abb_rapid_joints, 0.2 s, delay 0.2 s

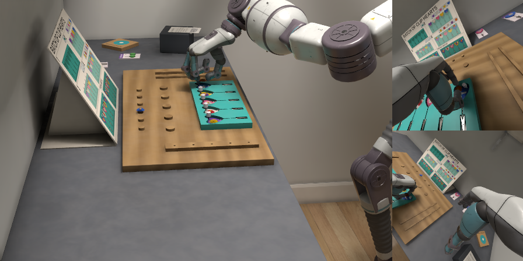R joints 26 143 -35 123 -22 7 153, 537 -546 283, 0 0 -100, 100 0 0, 119, tips 21 -14 152, 30 130 154, 6 130 155. L joints 93 4 -87 98 26 -89 83, 650 -274 50, 6 -1 -100, -99 14 -6, 7, tips 24 -37 133, 27 -74 136, 9 -55 81. Torso joints 441. Camera 1542 1374 696, -43 -81 -40, -88 47 0
T_ROB_R: MoveAbsJ [26.3,142.8,-34.8,123.0,-22.4,6.6,153.1], vmax, fine, tool0;
T_ROB_R: g_MoveTo 119.0;
T_ROB_R: Set_thumb [21.3,-13.5,151.9];
T_ROB_R: Set_index [30.0,129.6,153.6];
T_ROB_R: Set_middle [5.7,130.3,154.5];
T_ROB_L: MoveAbsJ [92.7,3.8,-87.3,97.5,25.8,-89.4,83.2], vmax, fine, tool0;
T_ROB_L: g_MoveTo 6.8;
T_ROB_L: Set_thumb [24.4,-37.1,133.4];
T_ROB_L: Set_index [27.1,-73.8,135.8];
T_ROB_L: Set_middle [8.9,-54.8,81.4];
Set_torso [441.4];

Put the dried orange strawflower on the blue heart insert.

T_ROB_R: MoveAbsJ [26.4,142.8,-34.8,123.0,-22.4,6.7,153.1], vmax, fine, tool0;
T_ROB_L: MoveAbsJ [92.7,3.8,-87.4,97.5,25.9,-89.2,83.2], vmax, fine, tool0;
T_ROB_L: g_MoveTo 0.0;
T_ROB_L: Set_thumb [24.2,-40.5,131.9];
T_ROB_L: Set_index [27.2,-70.6,134.2];
T_ROB_L: Set_middle [8.9,-54.3,81.7];
